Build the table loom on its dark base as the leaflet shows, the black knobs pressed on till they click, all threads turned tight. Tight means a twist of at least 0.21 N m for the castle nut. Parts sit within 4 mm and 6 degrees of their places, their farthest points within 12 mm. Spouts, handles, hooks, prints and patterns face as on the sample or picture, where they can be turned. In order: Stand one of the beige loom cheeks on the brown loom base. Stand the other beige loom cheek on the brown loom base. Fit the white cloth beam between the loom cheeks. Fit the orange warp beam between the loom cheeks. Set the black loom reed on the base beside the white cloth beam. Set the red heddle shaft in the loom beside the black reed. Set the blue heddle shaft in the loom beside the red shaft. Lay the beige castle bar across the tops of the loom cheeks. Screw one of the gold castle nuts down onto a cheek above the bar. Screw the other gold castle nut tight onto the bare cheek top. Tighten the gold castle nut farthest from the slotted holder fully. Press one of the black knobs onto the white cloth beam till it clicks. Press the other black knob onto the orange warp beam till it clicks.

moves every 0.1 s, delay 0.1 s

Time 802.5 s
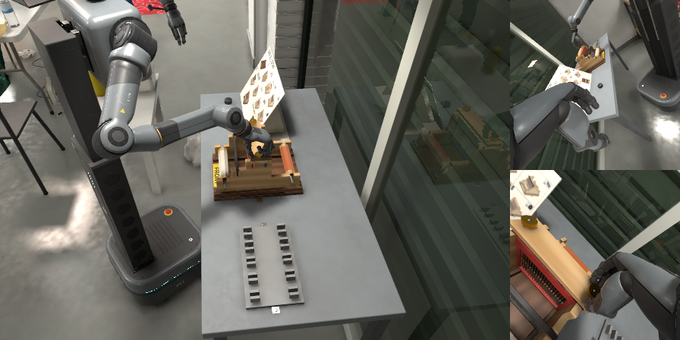C545 R504731494500600499591501541030t516524623i526569624m506570625r487540566e406668439 L409721699511599499451506587052t517488624i527419625m506419625r487460566e337649662

R502499499501471500500e530457486
R502499500501483500500e515483496
R500499501500492500500
R499499500
R500499499e499501500
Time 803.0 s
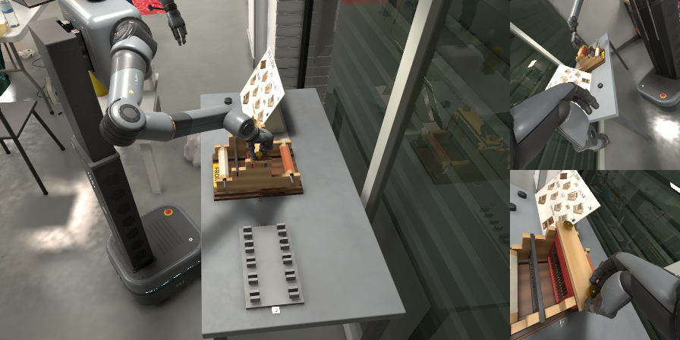C545 R505730494500600500568500573030t516524623i526569624m506570625r487540566e420648430 L409721699511599499451506587052t517488624i527419625m506419625r487460566e337649662

Re498504501
hold
hold
R500500499t501502500i500498500m500497499
R501500499t501506499m500496499e497506501
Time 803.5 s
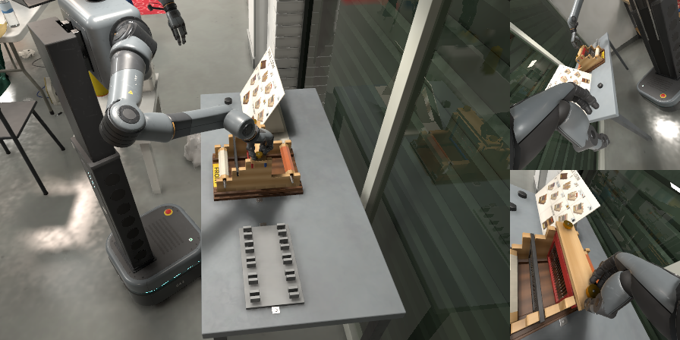C545 R505730493500600500569500573030t516524623i526569624m506570625r487540566e419649431 L409721699511599499451506587052t517488624i527419625m506419625r487460566e337649662

R501501499t502523494i499489497m500489496r500500498e495510502
Rt500503500i500496500m500496500r500500501e495509502
R500500499t500496501i500501500m500497501r500500501 L500500500
R501500499500501500500t502517495i499491498m500494498r500500499
R500501499500510500500t505538483i498480493m500484492r500500497e484521507
